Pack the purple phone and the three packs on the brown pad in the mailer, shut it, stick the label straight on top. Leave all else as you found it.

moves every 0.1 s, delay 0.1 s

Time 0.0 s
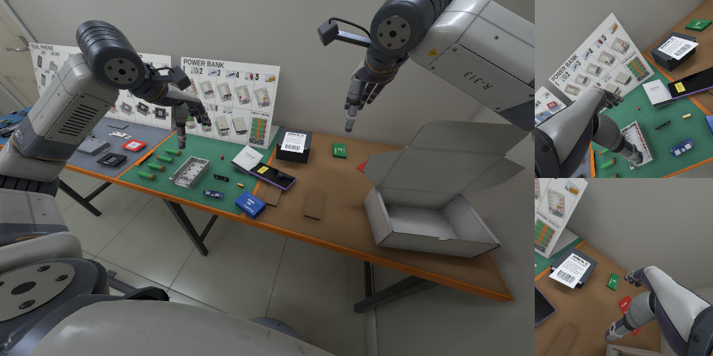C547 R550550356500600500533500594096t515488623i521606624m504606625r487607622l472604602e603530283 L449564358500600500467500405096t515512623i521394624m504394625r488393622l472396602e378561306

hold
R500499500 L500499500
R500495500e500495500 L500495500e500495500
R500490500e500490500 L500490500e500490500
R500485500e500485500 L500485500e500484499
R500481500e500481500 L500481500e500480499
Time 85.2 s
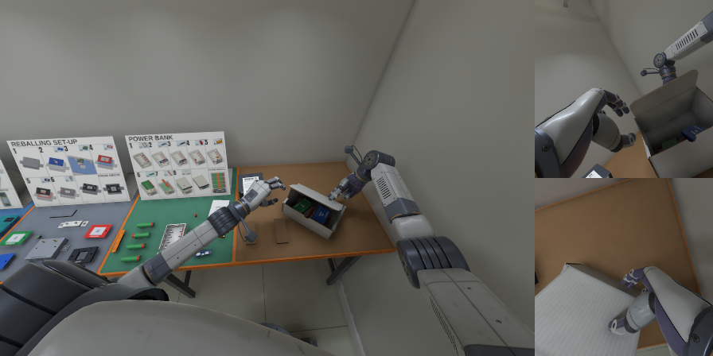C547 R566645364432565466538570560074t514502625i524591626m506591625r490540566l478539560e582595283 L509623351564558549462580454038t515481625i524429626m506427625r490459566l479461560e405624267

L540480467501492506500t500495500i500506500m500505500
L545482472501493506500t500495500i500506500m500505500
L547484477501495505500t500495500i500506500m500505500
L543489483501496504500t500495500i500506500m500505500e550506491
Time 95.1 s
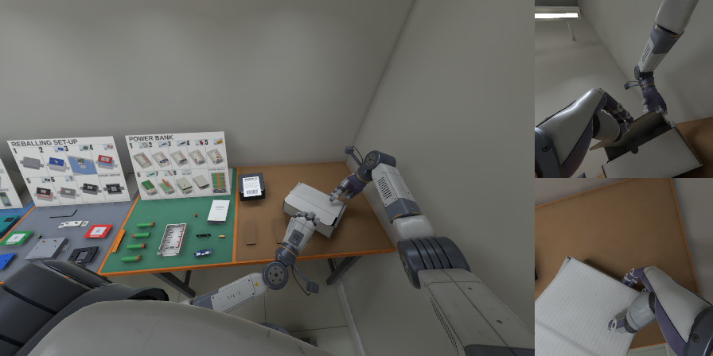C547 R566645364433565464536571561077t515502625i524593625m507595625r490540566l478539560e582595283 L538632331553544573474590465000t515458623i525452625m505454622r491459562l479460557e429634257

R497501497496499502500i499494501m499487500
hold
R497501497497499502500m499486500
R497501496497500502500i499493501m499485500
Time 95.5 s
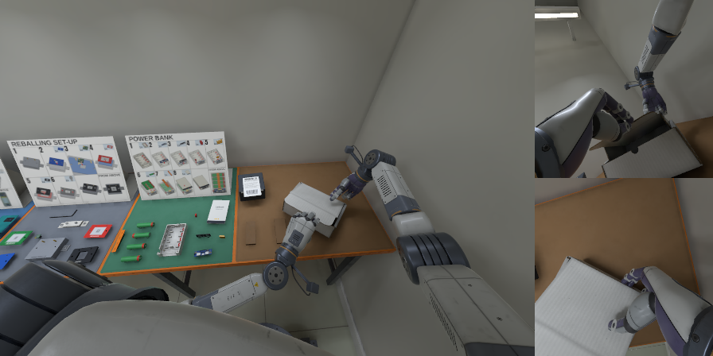C547 R567645364433564462535572560077t515502625i524593625m507595625r490540566l478539560e582593284 L538632330553544573474590465000t515458623i525452625m505454622r491459563l479460557e429634257

R496501496496500502500m499484500
Rm499483500
R496501496496499502500i499492501m499482500
Rm499481500
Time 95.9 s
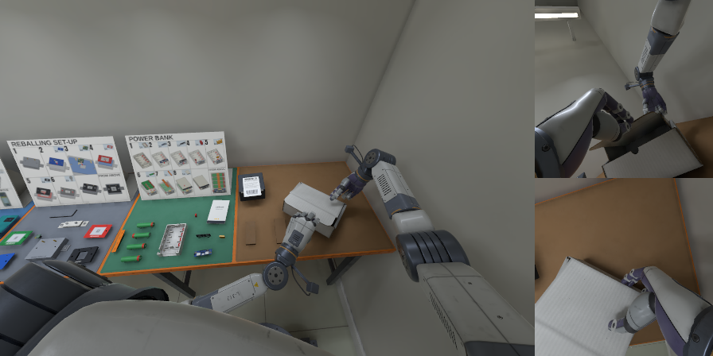C547 R567644364432563461535573558077t515502625i524593625m507596625r490540566l478539560e581592285 L538632330553544573474590465000t515458623i525452625m505454622r491459563l479460557e429634257

R496502496496500503500
R495502495496500503500m498479499
R495501495i499492500
R495501495496499502500m498478498
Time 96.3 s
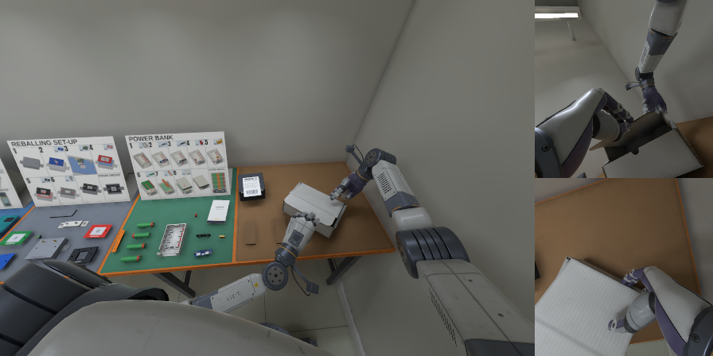C547 R567644364431561461534575557077t515502625i524592626m507596625r490540566l478539560e581591286 L538632330553544573474590465000t515458623i525452625m505454622r491459563l479460557e428634257

R495501495495499503500i499491500m498477498
hold
Rm498476498
R494501494496500503500m499475497
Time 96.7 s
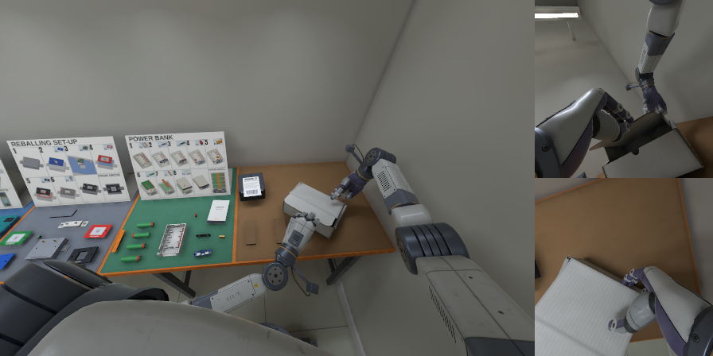C547 R567644364431560459533576556076t515502625i523592625m506596625r490540566l478539560e580589287 L538632330553544573474590465000t515458623i525452625m505454622r491459563l479460557e428633257

R494501494495500503500m499474497
R494501494495499503500
R493501494495499503500m498473497
R493501494495499503500i500492500m498472496
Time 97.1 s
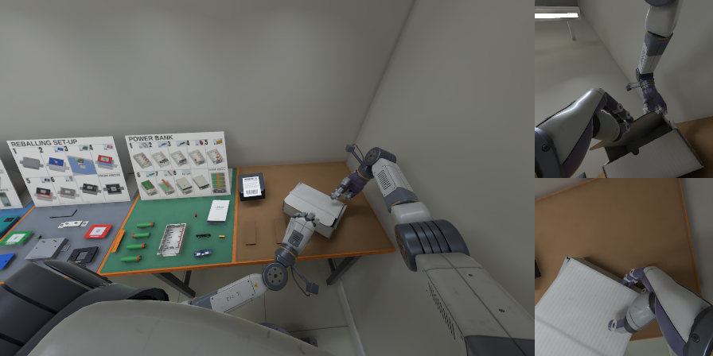C547 R567644364430559458532577555076t515502625i524591625m507596625r490540566l478539560e580587289 L538632330553544573474590465000t515458623i525452625m505454622r491459563l479460557e428633257

Rm498471496
hold
Rm499470496
Rm499470495
Rm499469495
Ri499493501
Rm498468494 L504506506
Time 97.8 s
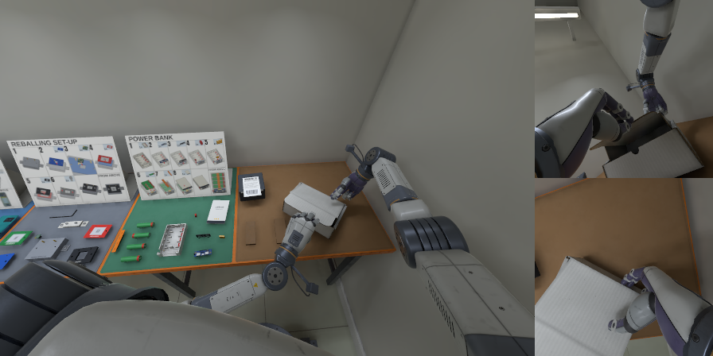C547 R567644364431558458532578554075t515502625i524590625m507595625r490540566l478539560e579586289 L538632330553544573474590465000t515458623i525452625m505454622r491459563l479460557e428633257

L504508507
Rm498467494 L505510508
L505509508
Ri501499500m500473494 L505507507
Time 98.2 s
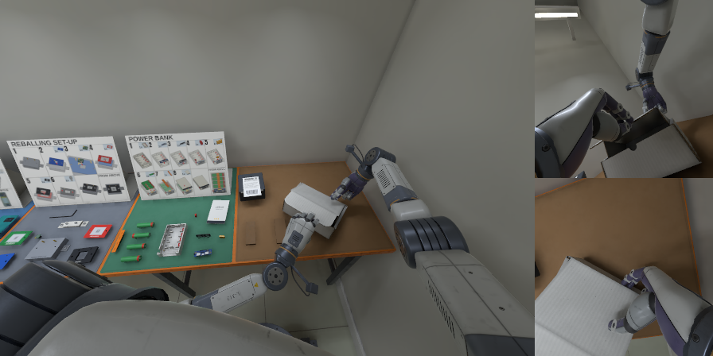C547 R566644363430557457531579553065t515502625i523585626m504579624r490540566l478539560e579586289 L538634331553544572474590465000t515458623i525452625m505453623r491459563l479460557e429634259

R497500497498500502500i501505500m501490498 L504506505
R499500499i501506500m501513504 Li498504498
Rm501518505 Lt500494499i498505498
Ri500502500m501524505 L501501502t500493498i498502499m501500500
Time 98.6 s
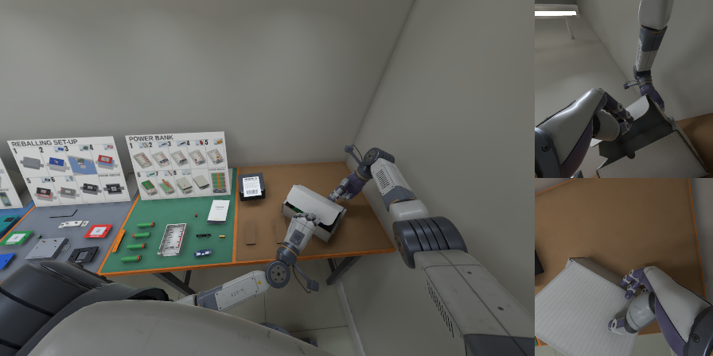C547 R565644362429555456530580552059t515503625i524589626m505564620r490540566l478539560e579586290 L540636333553544573474590465000t516457623i525451625m505452623r491459563l479460557e430634261

Ri500501499m501526504 Lt500492498i498503499m500501500
Rm501528504 Lt500491497i497504498
Rm501528504 Lt500490496m500502499
Rt500496500i500505500m501532502 Lt501490496i498506497r499500499
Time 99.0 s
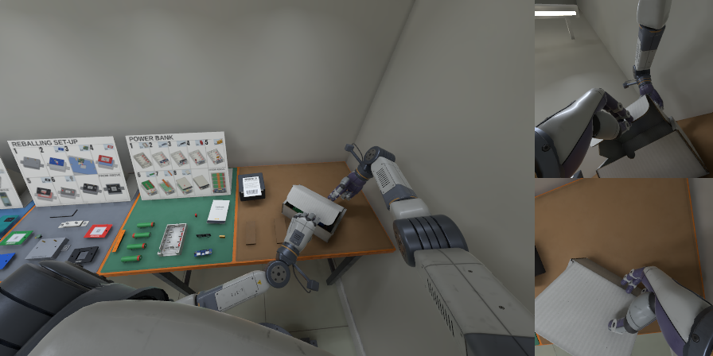C547 R565643363429555456530580552073t515503625i524591625m507590625r490540566l478539560e579586290 L540636333553544573474590465000t516456624i524449626m506452624r491459563l479460557e430634261

Rm500504500 Lt501489496i498507497m500503498l500500499
R501499499m499493500 Lt501488495i498508497m500504498
R501499499501501500500m499489500 Li497509497m500505498
R501499499501501499500 Lt501490496i497511496m500504498
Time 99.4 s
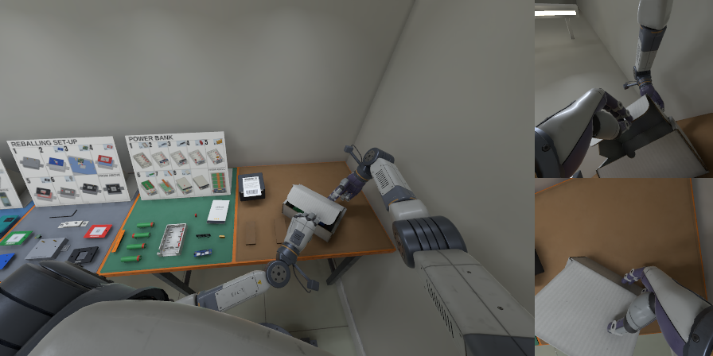C547 R565644362429555456530580552083t515499625i524595625m506599625r490540566l478539560e579587289 L540636333553544573474590465000t516455623i524449626m506452624r490459562l479460556e430634261

R500500499501501499500 Lt500496498i498509497m500501499
R501499498501501499500 Lt500497499i498508497m499500500
R501500497502501499500 Lr500500501l500500501
R501499497502501499500
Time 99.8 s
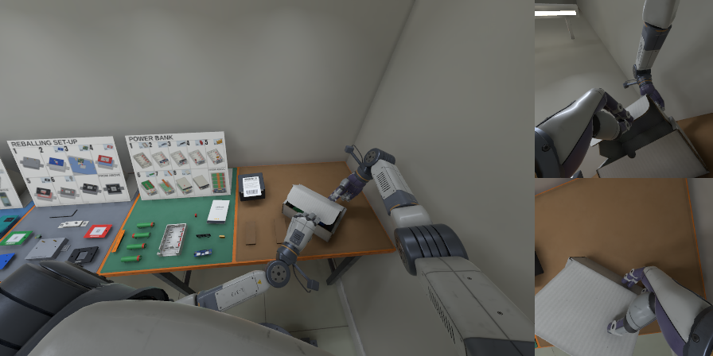C547 R565644361429557458532579553082t515498625i524595625m506595625r490540566l478539560e581591286 L540636333553544573474590465000t516457624i525451625m506452623r490459562l479460556e430634261

R500499497502501499500 Li498506498
R501499498
R501499498501501499500 Lt500495498i498505498
R500499499501501500500 Li498502499
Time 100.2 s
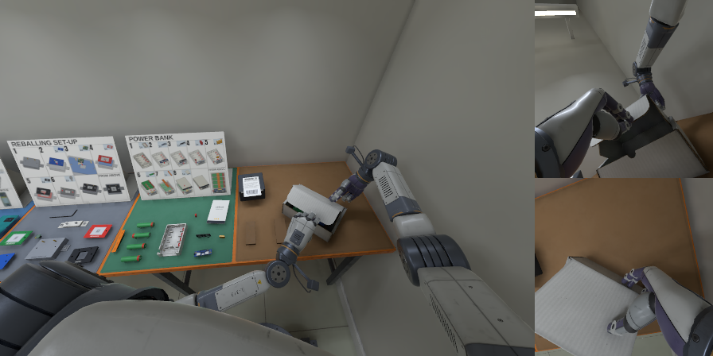C547 R565643360430559460534577554082t515498625i524595625m506596625r490540566l478539560e583595283 L540636333553544573474590465000t516457624i525451625m506452624r490459562l478460557e430634261

R500500499 Lr500500501
Lt500493498i498503499m500501500
Rm500499501 Lt501491497m500502499r501500500
Rm500498501 Lt501490496i499504498r500500499
L501501502t501489496i498506498m500503499l501500499
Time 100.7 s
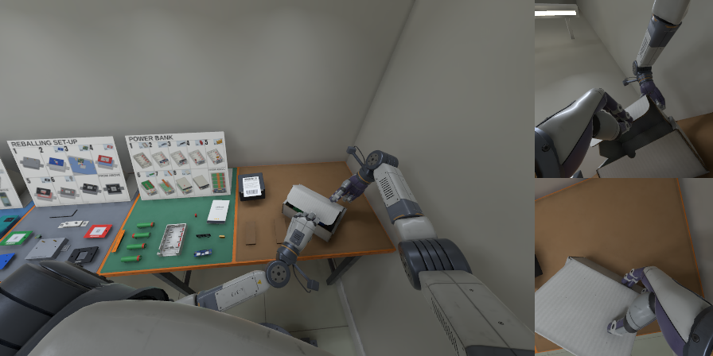C547 R565643360430560461534576555082t515498625i524595625m506596626r490540566l478539560e583596282 L540636333553544573474590465000t515457623i524450625m506452624r490459563l478460557e430634261

R499501500502500499500 L504505506501501499500t501488495i498506497m500503498
R499502499504500498500 L507508509502502498500t501487495i498506497m500504498r500500499
R499503499504500497500 L509510511502502499500t502486495i498507497
R500502499504500497500m500498500 L509510512501502499500t502485494m500504498
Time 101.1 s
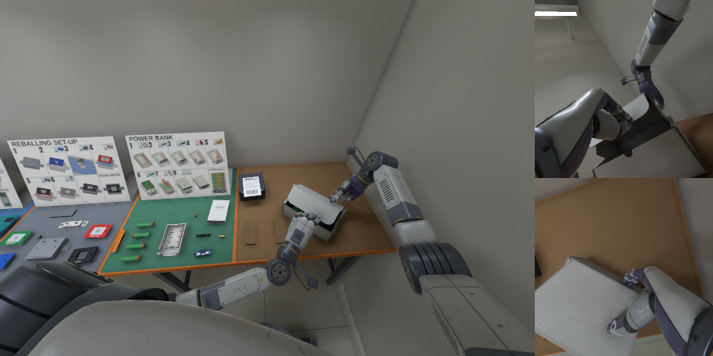C547 R565643360431563464536573558082t515498625i524595625m506596626r490540566l478539560e584597281 L541638335555542572475591467000t515457624i523452625m506453623r490459562l479460556e430633264

R499503499504500498500 L509510512i498506497l500500499
R499503498504500498500m500500499 L508509510t502482492i497511495m499505497r500500499
R499504498505500497500m500501500 L505505506t502481492
R499504498506500496500t499503500m500501500 L502502502t502485494i497508497m500504498
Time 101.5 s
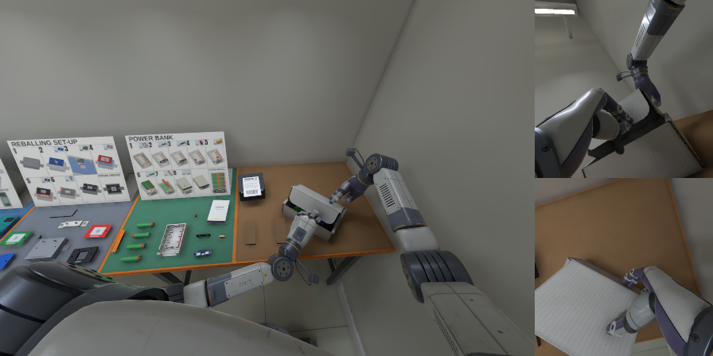C547 R565644360433567467538569562083t516496624i524595625m506594625r490540566l478539560e585601277 L544642338556541572475591468000t515457624i524454624m505453623r490459561l479460555e433633269

R498504497506500496500 L500500500t501492497i497501499m501501500
R498503497506500496500 Li497500499
R498503497507500496500t498504500 Lr500500501l500500501
R499504497507500496500t498504501e507510486 L501501501t502486494i498506497m500504497
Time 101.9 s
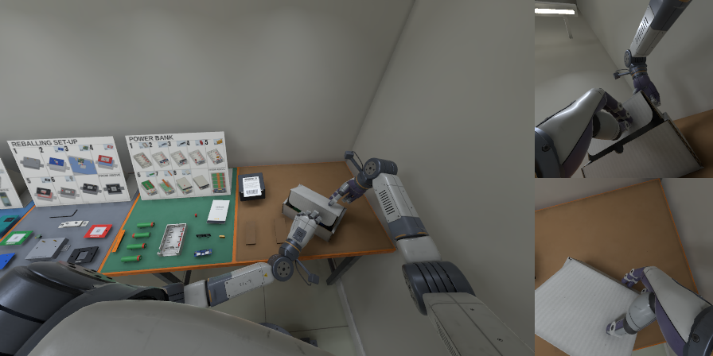C547 R565645359437573473542561567084t516497624i524595625m506595625r490540566l478539560e586605273 L544643338556541572475591468000t515456623i523451625m506452624r490459561l479460555e433633270

R499504497506500496500t497505501 L500501501t502485494i498507497m499505497r500499500
R499504497506500496500 L500501501t502484494l501500499
R498505497507500495500 L500501501t502485494r500499499
R499506497507500495500t496505500 L501502501t501495497i499502499m500501499r500500497l501499498
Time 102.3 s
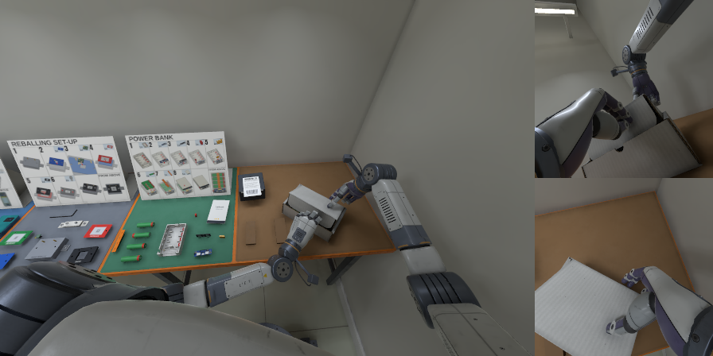C547 R564646358442579481546551573083t517497624i524595625m506595625r490540566l478539560e588609267 L544643338556541572475591468000t515455623i523452624m505452624r490458561l479460555e433633270

R499505498506500496500 L501502501t500501500i501499501m501498501r500500497l500499498
R499505498505500497500 L501501501t500501499m500498501
Rt495505500 Lm500498501r499500500
R500505499502500499500 Li501497501l500500501
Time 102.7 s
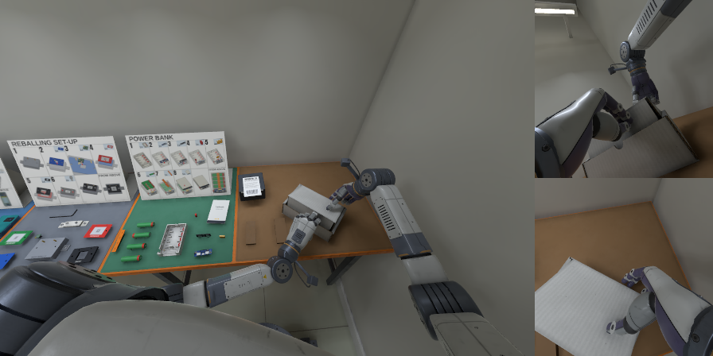C547 R564646358445582486548545576082t516498624i524595625m506595625r490540566l478539560e589611264 L544644337556541572475591467000t514458623i524453624m505451624r490458558l479459553e433633270

Lt500499499r500500501
R501504499 Lr500500501
Rt495505501 Lt500499499r500500501
Li502495501l501501501
R501505499502500498500 L497495496499500501500
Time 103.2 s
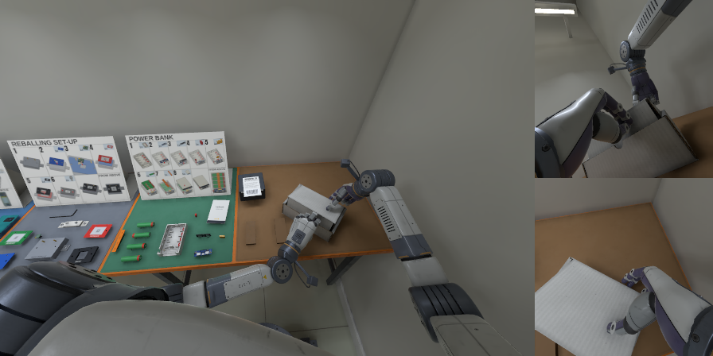C547 R564646358445582487548544576082t516498624i524595625m506595625r490540566l478539560e589611264 L544644337556541572475591467000t513459623i523454624m505450624r490459560l478459554e433633270

R501506498505500496500 L490490488497500502500m499499501
R500505497508499495500 L482490485496498503500t500501501i502495502m500497501r500500501l500500501
R499503497509499494500 L476491489496494503500t499509501i501490501m500490501r500501503l500500502
R498504497509500494500t498502500 L468497502496489503500t499515502i501485501m501485501r500501505l500500503
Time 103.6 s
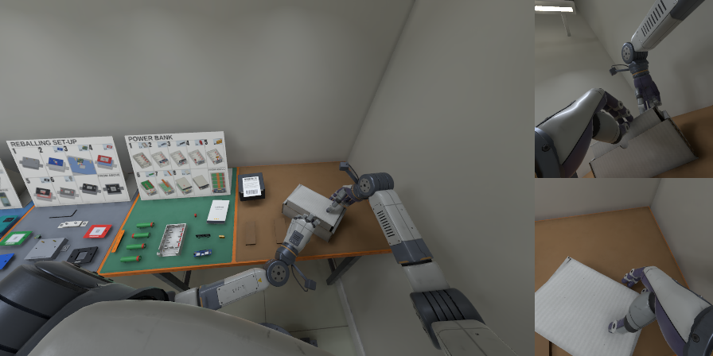C547 R564648357449586492549536579080t513501625i524595625m506595625r490540566l478539560e589614259 L538641333553546571472589463000t514459623i526447626m505447625r490459561l478460555e427633260

R499506498508500495500 L461503516496485502500t500514501i499485500m501486500r500501505
R500506499508500496500t499500500 L458507524497482502500i499491500m501492500r500500502l500500502
R500505499507500496500 L457507526497481502500t501503500i498497499r500500501e503500481
R499504498507500496500t500501500 L458507525496480502500e507501482
